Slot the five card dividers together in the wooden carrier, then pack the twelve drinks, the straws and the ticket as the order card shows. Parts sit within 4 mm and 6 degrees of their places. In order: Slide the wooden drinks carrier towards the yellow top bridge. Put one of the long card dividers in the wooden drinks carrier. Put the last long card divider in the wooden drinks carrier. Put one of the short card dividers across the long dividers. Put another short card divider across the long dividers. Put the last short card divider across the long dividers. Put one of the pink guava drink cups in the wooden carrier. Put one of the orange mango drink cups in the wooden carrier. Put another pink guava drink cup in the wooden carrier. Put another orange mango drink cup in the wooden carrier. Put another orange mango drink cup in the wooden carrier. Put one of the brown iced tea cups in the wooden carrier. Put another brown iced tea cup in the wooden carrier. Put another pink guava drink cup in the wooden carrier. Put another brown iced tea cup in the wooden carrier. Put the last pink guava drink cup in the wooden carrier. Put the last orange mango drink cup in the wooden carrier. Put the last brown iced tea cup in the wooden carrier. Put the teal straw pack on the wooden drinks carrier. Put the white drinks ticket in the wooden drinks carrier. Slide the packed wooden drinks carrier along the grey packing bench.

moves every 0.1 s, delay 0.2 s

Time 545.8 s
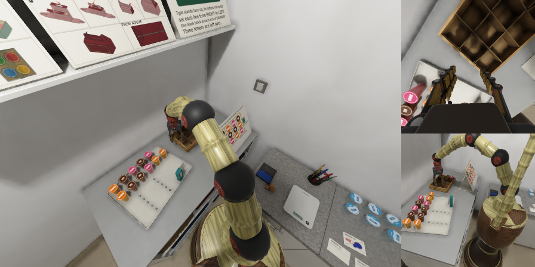C549 R453705405501600500600499502065e499577329

R459503467
R463505470
R472506477
R482505485
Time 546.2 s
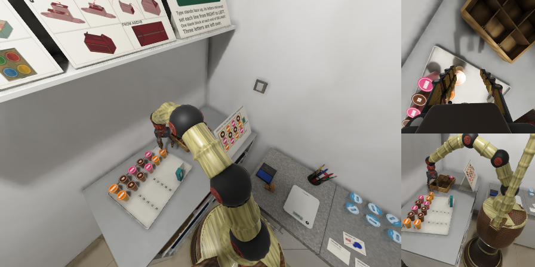C549 R434707390501600500600499502065e488577322

R493502493
hold
hold
R501498499500500501500
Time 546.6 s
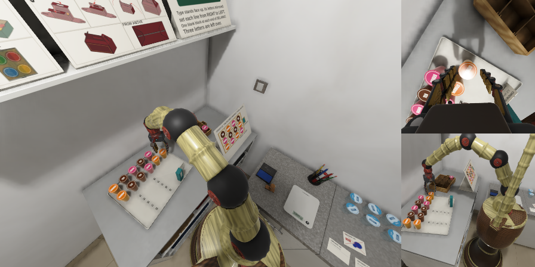C549 R429709386501600500600499502065e485578320

hold
R501502499
R501508500
R501514499
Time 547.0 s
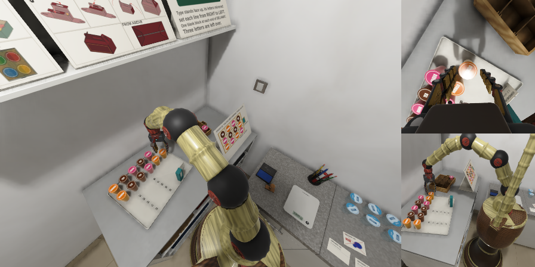C549 R429709386500600500600500503065e485578320

R501516499
R501512499
R501505499
hold
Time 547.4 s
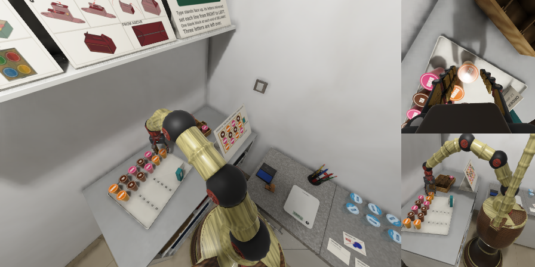C549 R429715386500600500600500502065e484581321

R502498499
R502498499501500501478
hold
R501498499500500500500
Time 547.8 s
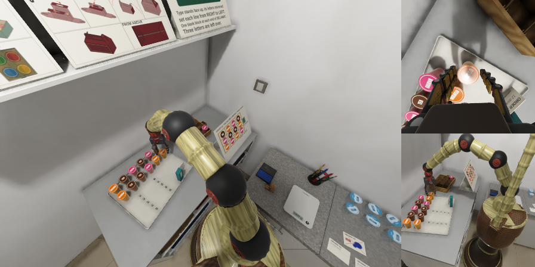C549 R429716386500600500600500502065e484581322

hold
R501498500
hold
hold
